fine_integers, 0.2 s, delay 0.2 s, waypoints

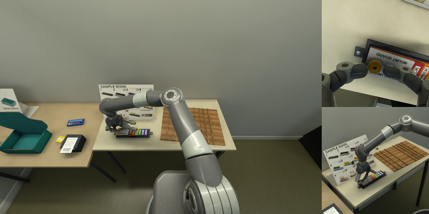R 503 475 53, 0 2 -100, 24 -97 -2, 24, tips 0 -25 158, 30 118 163, 0 23 160, -30 125 157. Base. Camera 17 158 894, 65 0 -76, 1 -100 0
50260,47482,5273,-31033,-3702,-31,2425,0,-2476,15798,3034,11771,16303,0,2279,16007,-3034,12465,15709,0,0,0

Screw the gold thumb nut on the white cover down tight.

50239,47459,5257,-26997,-15740,140,2513,0,-2504,15811,3034,12131,16035,0,2291,15999,-3034,12426,15720,9,-1,-1
